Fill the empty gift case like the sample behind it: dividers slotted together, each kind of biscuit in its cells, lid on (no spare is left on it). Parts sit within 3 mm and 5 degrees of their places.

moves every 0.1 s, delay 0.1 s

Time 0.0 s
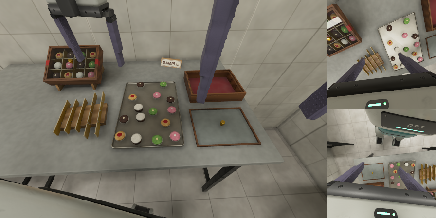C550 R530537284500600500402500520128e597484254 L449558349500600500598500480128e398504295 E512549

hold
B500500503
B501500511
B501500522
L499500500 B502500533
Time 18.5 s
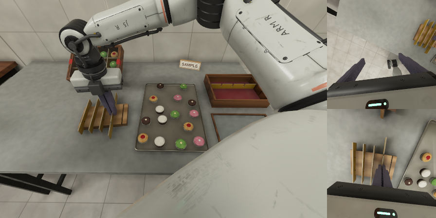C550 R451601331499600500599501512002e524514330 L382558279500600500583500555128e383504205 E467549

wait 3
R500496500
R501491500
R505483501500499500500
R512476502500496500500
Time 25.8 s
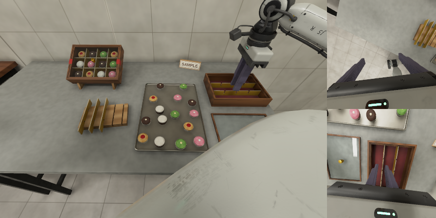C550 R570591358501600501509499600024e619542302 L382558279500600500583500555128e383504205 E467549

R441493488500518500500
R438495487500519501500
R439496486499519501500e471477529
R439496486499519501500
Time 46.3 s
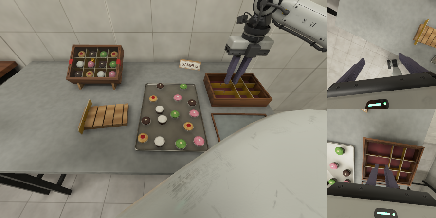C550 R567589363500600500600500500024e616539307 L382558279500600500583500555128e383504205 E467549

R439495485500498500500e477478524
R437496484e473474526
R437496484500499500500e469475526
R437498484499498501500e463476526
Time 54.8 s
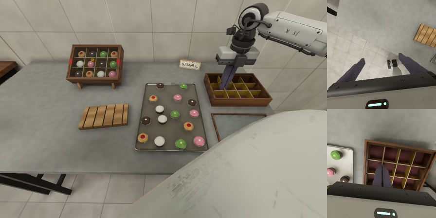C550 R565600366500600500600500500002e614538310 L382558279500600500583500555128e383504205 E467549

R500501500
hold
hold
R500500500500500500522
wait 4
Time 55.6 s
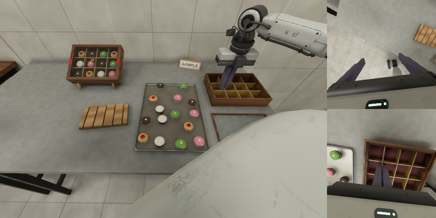C550 R565601366500600500600500500003e614538310 L382558279500600500583500555128e383504205 E467549

hold
R500499500
R500497500
R500492500
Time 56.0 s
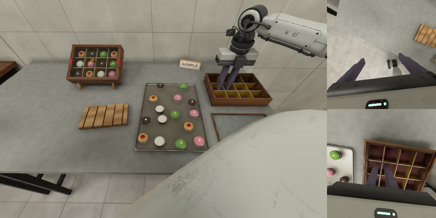C550 R565601366500600500600500500024e614538309 L382558279500600500583500555128e383504205 E467549

R500486500
R500480500
R500477500
R500479500
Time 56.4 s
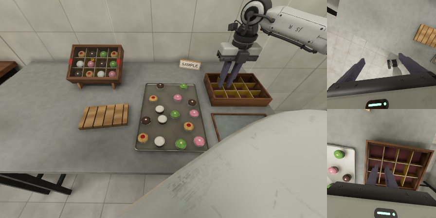C550 R565595366500600500600500500024e613537310 L382558279500600500583500555128e383504205 E467549

R500486500
R500493500
R500497500
hold
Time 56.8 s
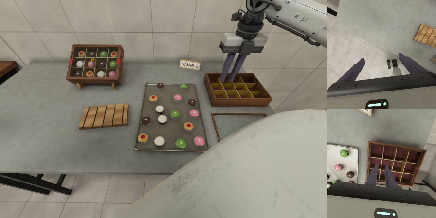C550 R565588366500600500600500500024e613536311 L382558279500600500583500555128e383504205 E467549

hold
hold
B500500496
B500500485
B500500469
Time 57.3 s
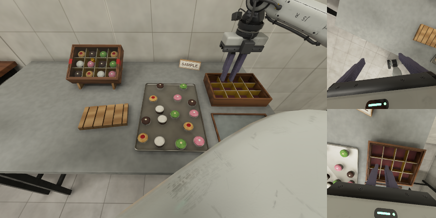C550 R565588366500600500600500500024e613536311 L382558279500600500583500555128e383504205 E467549

R502500500 L501500501 B500500454
B500500442
R501500499 L501500501 B500500435
B500500432
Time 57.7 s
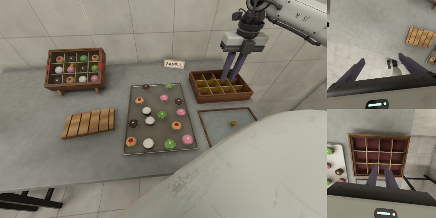C550 R565588366500600500600500500024e613536310 L382558279500600500583500555128e383504205 E467549

R501500500500501500500 B500500433
B500500438
R500500500500500500500 B500500447
R499500500 B500500460
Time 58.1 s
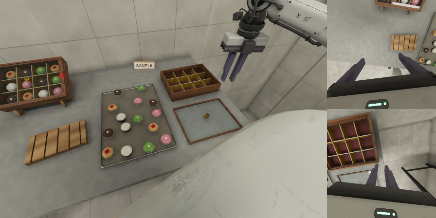C550 R566588366500600500600500499024e613536310 L382558279500600500583500555128e383504205 E467549

B500500475
R498500500 L499500499 B500500490
hold
R499500500 L499500499
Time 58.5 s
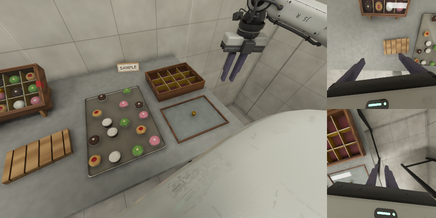C550 R565588366500600500600500499024e613536310 L382558279500600500583500555128e383504205 E467549

hold
hold
R499500500
R491499498
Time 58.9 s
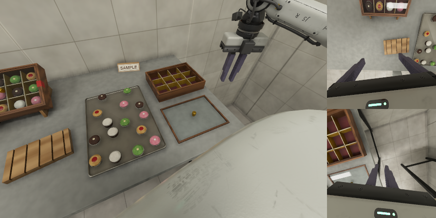C550 R565588366500600500600500499024e613536310 L382558279500600500583500555128e383504205 E467549

R481498495500500500518
R465497491
R450496487
R440496485
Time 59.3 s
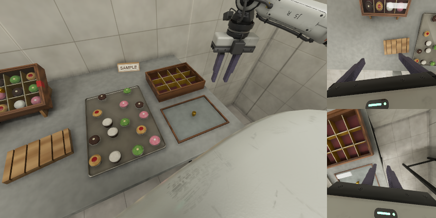C550 R553587363500600500600500499042e610534314 L382558279500600500583500555128e383504205 E467549

R436498484
R435499484e462478526
R435501483e458477524
R435502484
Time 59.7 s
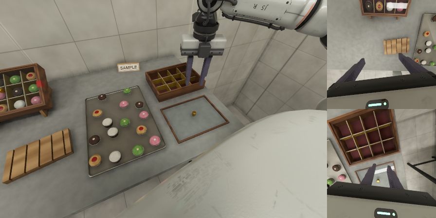C550 R526586356501600500600499499042e596526325 L382558279500600500583500555128e383504205 E467549

R435504484
R435506484
R436507484
R439509485
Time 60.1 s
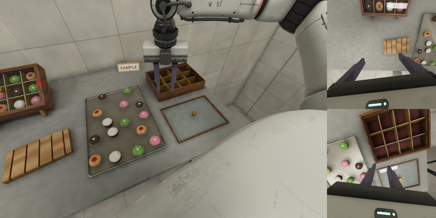C550 R497588349501600500600499499042e574519334 L382558279500600500583500555128e383504205 E467549

R444510487
R459509491e462499502
R476506495e478499500
R489503499e491500500
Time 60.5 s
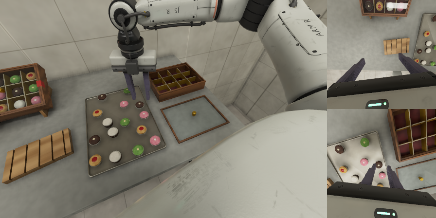C550 R476592343501600500600499499042e552518337 L382558279500600500583500555128e383504205 E467549

Re499500500
hold
hold
hold
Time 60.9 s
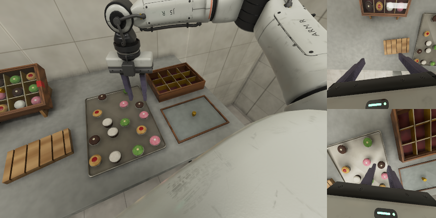C550 R475593343500600500600500499042e549518337 L382558279500600500583500555128e383504205 E467549

R500503500
R500507500
R500514499
R500518499500500500497
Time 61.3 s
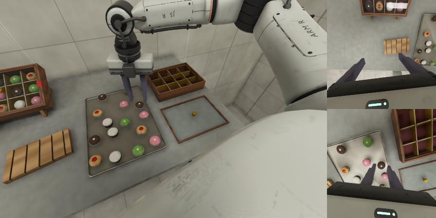C550 R475595343500600500600500499042e549519337 L382558279500600500583500555128e383504205 E467549

R501515499
R500510500500500501496
R500505500
hold
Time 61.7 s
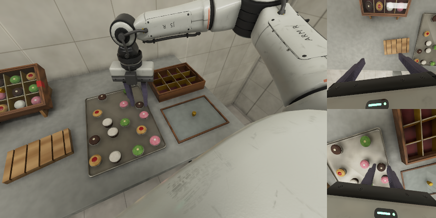C550 R475601343500600500600500499038e549522338 L382558279500600500583500555128e383504205 E467549

R500500500500500500497
hold
R500500500500500500497
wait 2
R500500500500500500496
R500500500500500500509
hold
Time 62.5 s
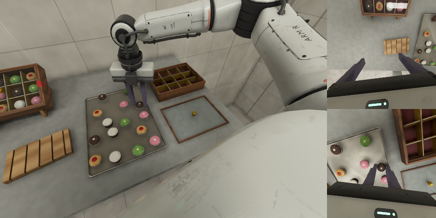C550 R475601343499600500600501499034e549522338 L382558279500600500583500555128e383504205 E467549

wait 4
R500494500
R501487501
R508477506500503500500
R517470513500507499500
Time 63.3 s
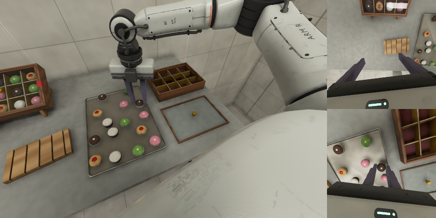C550 R475597343500600500600500499034e550521337 L382558279500600500583500555128e383504205 E467549

R529473523500512499500
R539482531500517499500
R543495533500518500500
R539504530500516500500e529503496
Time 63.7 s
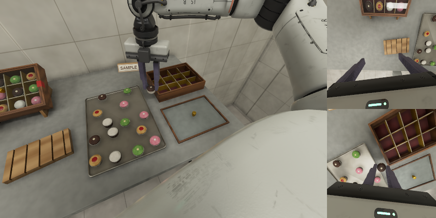C550 R489587354500600500598500478034e560518336 L382558279500600500583500555128e383504205 E467549

R527507520500511499500
R513506510501506499500
R505504504
hold
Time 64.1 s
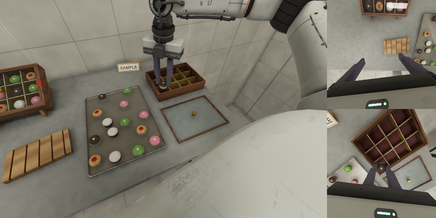C550 R499590361500600500593500464034e569519335 L382558279500600500583500555128e383504205 E467549

hold
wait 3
R499503500
R499506500
R500510500499501500500
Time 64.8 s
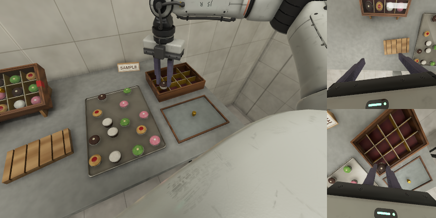C550 R499590362500600500593500465034e569519335 L382558279500600500583500555128e383504205 E467549

R500512500
R499510501
R499507500500500501510
R500504500
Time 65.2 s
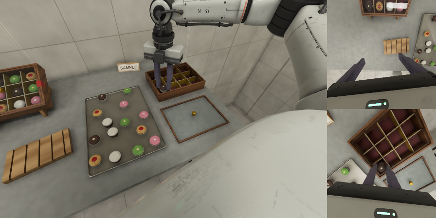C550 R499595362500600499593499464034e569521336 L382558279500600500583500555128e383504205 E467549

hold
hold
R500500500500500500497
hold
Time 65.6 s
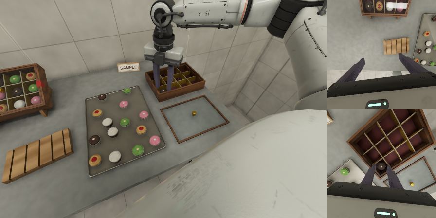C550 R499596362500600499593500464042e569522336 L382558279500600500583500555128e383504205 E467549

hold
R500500500500500500509
R500500500500500500497
hold
hold
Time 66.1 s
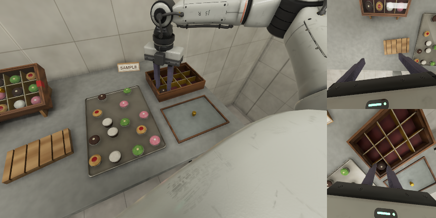C550 R499596362500600499593500464038e569522336 L382558279500600500583500555128e383504205 E467549

R499495499500500500496
R496490497500499500506
R487486490500498499500
R477485481500497499500
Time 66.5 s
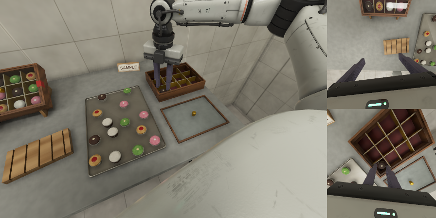C550 R498594361499600499593500464034e569521336 L382558279500600500583500555128e383504205 E467549

R464488472500495500500
R456493465500493500500
R452498461500493500500e458490500
R450500460500493500500
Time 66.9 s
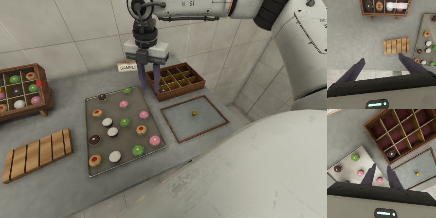C550 R484589350500600500596499471041e557518336 L382558279500600500583500555128e383504205 E467549

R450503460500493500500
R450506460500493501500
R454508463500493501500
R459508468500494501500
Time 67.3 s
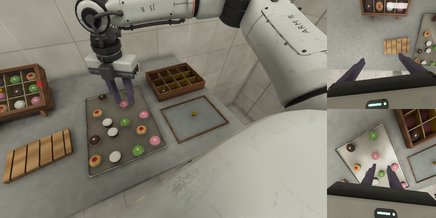C550 R462590332501600500598499482041e536516334 L382558279500600500583500555128e383504205 E467549

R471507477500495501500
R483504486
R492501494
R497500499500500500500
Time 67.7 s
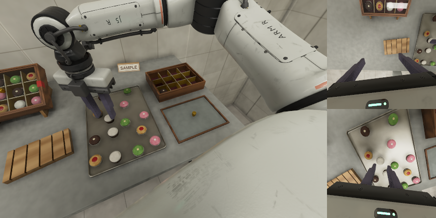C550 R449593321501600500599499489041e523517330 L382558279500600500583500555128e383504205 E467549

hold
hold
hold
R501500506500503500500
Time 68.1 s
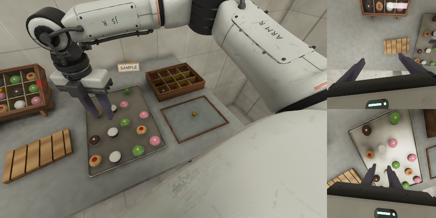C550 R448593321501600500599499489041e522517330 L382558279500600500583500555128e383504205 E467549

R501499514500507501500
R500499525500512501500
R500500532500516500500
R501501527499514500500
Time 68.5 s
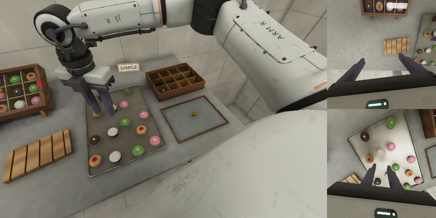C550 R448593327500600500598500479041e523518331 L382558279500600500583500555128e383504205 E467549

R500501518500509501500
R500500509501505500500
R500500503
R500500500500500500500
